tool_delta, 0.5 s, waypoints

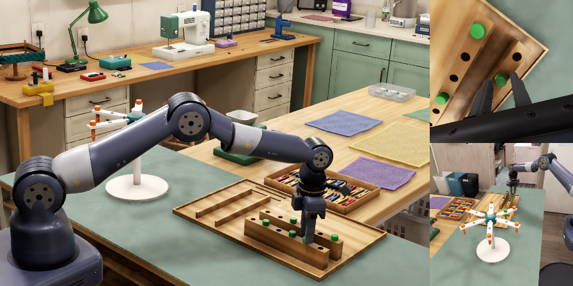R 265 790 1474, -1 100 0, 14 1 -99, 30. Base. Camera 869, 1 35 94, 100 -4 0

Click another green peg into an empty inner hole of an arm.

R500500508500501499500 B500500500
